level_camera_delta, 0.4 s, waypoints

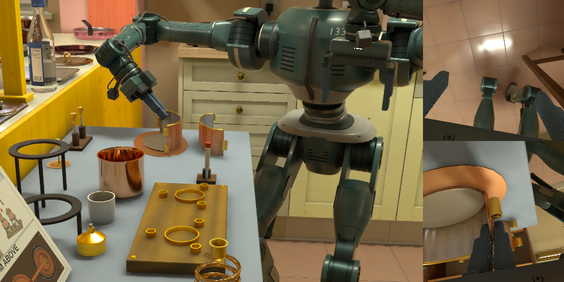R -117 369 1364, 68 71 -18, 25 0 97, 4. L 296 248 1060, 0 100 0, -90 0 44, 110. Base. Camera 427, 1 31 95, 100 -2 0

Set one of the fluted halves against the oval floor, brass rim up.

R495502499500500500496 L500500500 B500500500
